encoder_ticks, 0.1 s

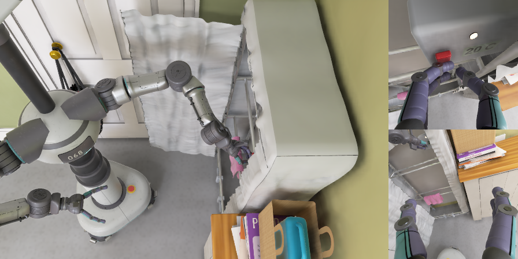R joints 136 47 40 144 -11 25 44, 302 -29 1000, 53 78 -34, 76 -61 -21, 83, tips 0 -50 96, 8 49 97, -8 49 97. L joints -63 113 -126 87 -126 -53 159, 455 432 951, 64 42 -64, 55 -84 -1, 4, tips 0 9 96, 8 -5 96, -8 -8 96. Torso joints 273. Camera 638 7 1938, -34 32 -88, 63 78 3
3599,2579,2503,3684,1926,2334,2549,83,0,-50,96,8,49,97,-8,49,97,1332,3336,618,3036,619,1447,3855,4,0,9,96,8,-5,96,-8,-8,96,273

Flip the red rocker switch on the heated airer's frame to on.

3597,2576,2505,3682,1927,2335,2550,83,0,-50,96,8,49,97,-8,49,97,1331,3336,618,3035,617,1448,3856,14,0,9,96,8,-25,101,-8,-8,97,273
